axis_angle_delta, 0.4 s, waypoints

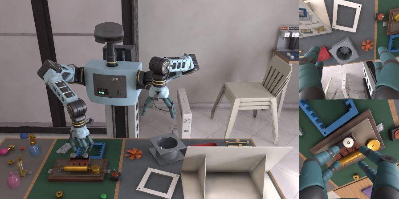R 519 -24 926, 0 -1 -100, 37 93 -1, 38, tips 19 -27 131, 19 28 131, -19 28 131, -19 -28 131. L 452 332 1122, 0 0 -100, 0 -100 0, 112, tips 19 66 131, 19 -66 131, -19 -66 131, -19 66 131. Base. Camera 1536 478 1733, -88 -15 -45, -17 99 0

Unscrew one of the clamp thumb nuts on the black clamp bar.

right position: -0.4 -0.3 -4.2; rotation: -0.04 0.04 -1.00 1.2; gripper: 3.5; thumb: 0.0 0.0 0.0; index: 0.0 -0.3 -0.1; middle: 0.0 -0.3 -0.1; ring: 0.0 0.3 -0.1
left position: 0.0 0.0 0.0; rotation: 0.79 -0.61 -0.01 0.1
base: 0.0 0.0 0.0
